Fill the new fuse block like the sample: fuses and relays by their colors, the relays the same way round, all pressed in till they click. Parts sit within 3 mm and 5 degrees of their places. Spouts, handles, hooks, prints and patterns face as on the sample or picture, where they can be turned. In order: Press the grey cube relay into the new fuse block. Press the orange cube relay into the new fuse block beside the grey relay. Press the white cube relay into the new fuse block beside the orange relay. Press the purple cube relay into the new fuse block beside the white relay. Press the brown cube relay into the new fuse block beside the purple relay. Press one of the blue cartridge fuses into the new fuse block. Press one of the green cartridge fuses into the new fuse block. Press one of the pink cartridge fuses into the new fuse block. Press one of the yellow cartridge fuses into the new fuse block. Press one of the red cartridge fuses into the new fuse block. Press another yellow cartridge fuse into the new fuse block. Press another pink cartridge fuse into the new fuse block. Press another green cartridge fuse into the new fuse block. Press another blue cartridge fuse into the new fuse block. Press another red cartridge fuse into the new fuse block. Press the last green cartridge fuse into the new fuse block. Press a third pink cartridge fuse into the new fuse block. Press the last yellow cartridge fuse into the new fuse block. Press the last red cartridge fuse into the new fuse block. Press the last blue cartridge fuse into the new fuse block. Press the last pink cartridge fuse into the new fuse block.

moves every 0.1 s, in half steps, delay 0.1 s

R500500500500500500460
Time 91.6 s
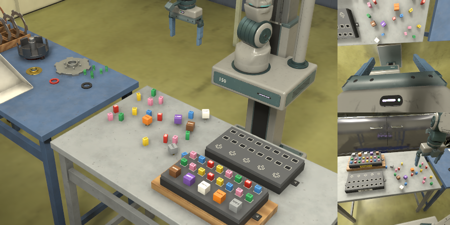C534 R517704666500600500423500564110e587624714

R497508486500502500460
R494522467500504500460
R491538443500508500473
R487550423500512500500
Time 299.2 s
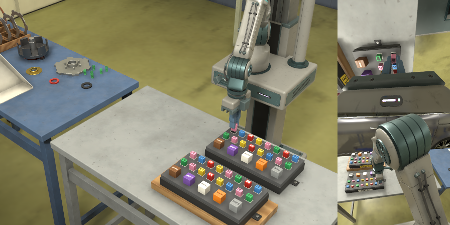C534 R558760608500600500566499575012e584639664

hold
hold
hold
R500502500
R500506500
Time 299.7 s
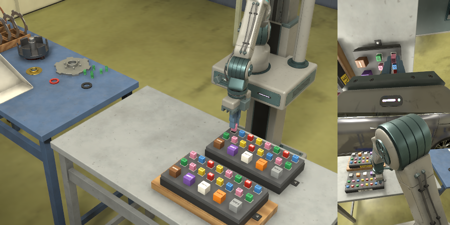C534 R558760608500600500566500575012e584639664

R499512502
R499516502
R500524500
R500532500
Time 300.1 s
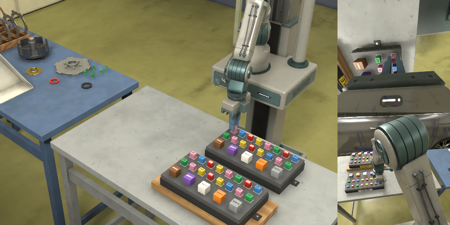C534 R558763608500600500566500575012e583640662

R500532500
R500532500
R500530500
hold
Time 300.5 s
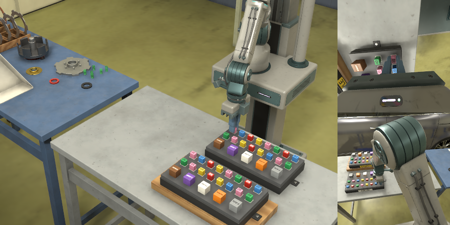C534 R558765608500600500566500575012e583641661

hold
R500516500
R502508501
R502502501
R500498500
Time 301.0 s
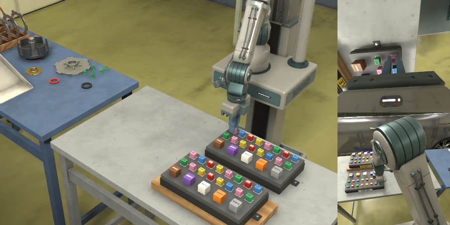C534 R558765608500600500566500575012e583641662

hold
hold
R500498500500500500510
hold
hold
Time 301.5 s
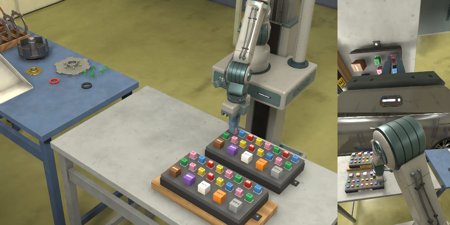C534 R558765608500600500566500575022e583640662

hold
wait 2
R500478500
R500454500
R500432500
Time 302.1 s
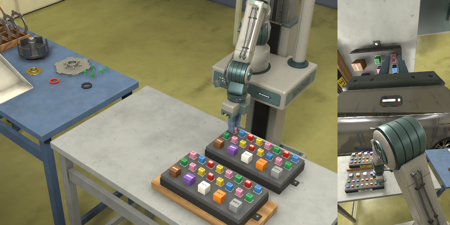C534 R558762608500600500566500575022e584638665

R500422500500500500538
R500420500
R499428502
R499450502
